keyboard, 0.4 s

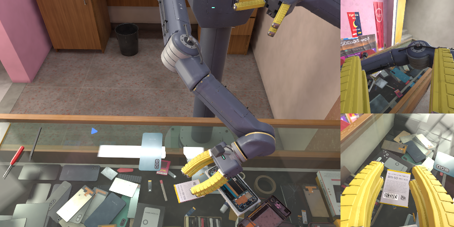R 62 735 393, -81 51 -30, -34 0 94, 48. L 243 387 739, -76 7 -65, -65 -19 74, 110. Camera 798, 0 74 68, 100 0 0

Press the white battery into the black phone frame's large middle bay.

R> a8 f20 w2 e5 x1
